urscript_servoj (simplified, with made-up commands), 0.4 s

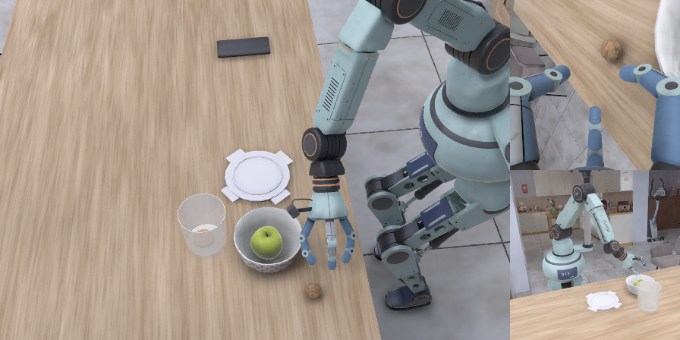R joints -29 34 115 97 35 30, 363 405 828, 3 73 -68, -3 -68 -74, 66, tips 0 -41 147, 35 20 146, -36 21 147. Torso joints 212. Camera 538 1136 2040, -2 -64 -77, -100 8 -4
servoj([-0.5071, 0.5956, 1.9988, 1.6929, 0.6129, 0.5297])
rq_move(137)
set_thumb([0.000, -0.041, 0.147])
set_index([0.035, 0.020, 0.146])
set_middle([-0.036, 0.021, 0.147])
set_torso([0.212])

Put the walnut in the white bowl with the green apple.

servoj([-0.4923, 0.6341, 1.9024, 1.5968, 0.6222, 0.6354])
rq_move(133)
set_index([0.037, 0.023, 0.147])
set_middle([-0.035, 0.021, 0.147])
